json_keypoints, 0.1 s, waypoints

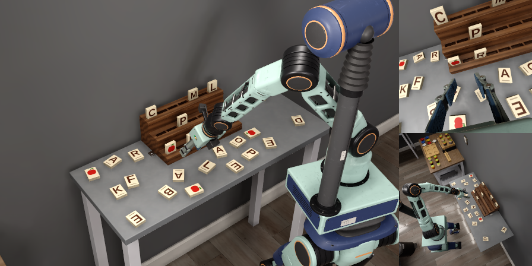R 366 390 95, 54 17 -83, 29 -96 -1, 53. Base. Camera -923 831 1245, 74 -27 -62, -34 -94 0
{"arm": {"points": [301.6, 369.4, 194.0, 355.4, 425.0, 95.4, 376.4, 355.4, 94.4]}, "base": [0.0, 0.0, 0.000]}

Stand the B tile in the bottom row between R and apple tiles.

{"arm": {"points": [284.0, 417.5, 201.5, 318.1, 469.9, 92.8, 342.7, 401.5, 91.9]}}
